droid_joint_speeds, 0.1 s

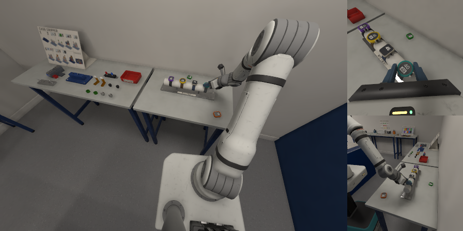R joints 15 34 110 85 38 52, 670 -26 112, 56 47 -68, 64 -76 0, 44. Torso joints 510. Camera -6 157 679, 55 5 -83, 9 -100 0

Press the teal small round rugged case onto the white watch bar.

[0.00, 0.00, 0.00, 0.00, 0.00, 0.00, 0.45, 0.000]
